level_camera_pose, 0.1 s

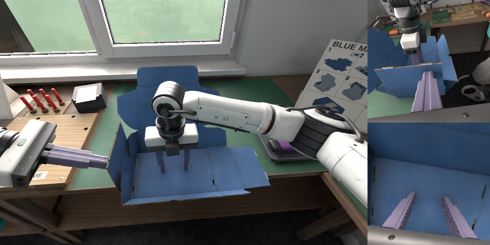R -31 456 278, 0 100 1, 99 0 10, 60. L -186 333 214, 85 50 13, 15 0 -99, 0. Base. Head -5 43. Camera 1231, 0 69 73, 100 0 0
R492614319500600501599500510060 L453583304585550513515500401000 B500500500 E500500

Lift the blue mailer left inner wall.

R492617319500600500599500511060 L461583305586550508509500400000
